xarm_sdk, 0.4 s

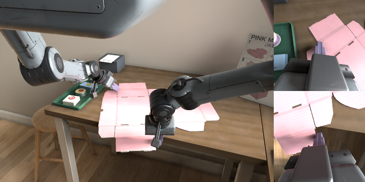R 308 -78 729, 31 11 -94, 32 -95 0, 0. L 601 222 742, 66 -25 -71, -35 -94 0, 0. Base. Camera -336 -243 1289, 82 31 -48, 35 -94 -1
right.set_servo_cartesian([308.3, -77.9, 728.6, -179.8, -19.2, 18.5])
right.set_gripper_position(0)
left.set_servo_cartesian([601.5, 222.2, 741.6, -180.0, -45.1, -20.4])
left.set_gripper_position(0)
base.move(0.0, 0.0, 0.0)

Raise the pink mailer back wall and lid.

right.set_servo_cartesian([246.0, -94.9, 723.2, -179.7, -18.2, 26.5])
left.set_servo_cartesian([525.7, 222.3, 739.5, -180.3, -44.8, -20.3])
left.set_gripper_position(1)
base.move(0.0, -0.1, 0.0)
